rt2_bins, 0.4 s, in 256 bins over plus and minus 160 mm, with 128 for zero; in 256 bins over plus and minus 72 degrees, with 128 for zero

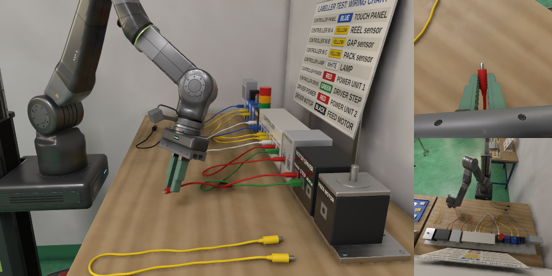R 421 -340 916, -28 -21 -94, -61 79 0, 11. Base. Camera 455 -1025 1242, 6 95 -30, 100 -7 -1

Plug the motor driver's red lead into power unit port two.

0 157 140 165 128 128 186 254 128 128 128
